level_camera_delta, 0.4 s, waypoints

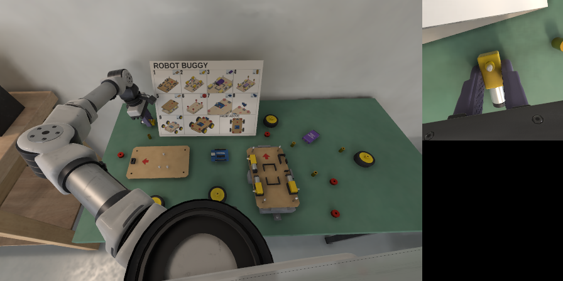R -277 612 545, 19 98 0, -4 0 -100, 21. Base. Head -7 54. Camera 634, 0 81 58, 100 0 0

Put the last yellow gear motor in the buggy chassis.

R476385494501516502479 B500500500
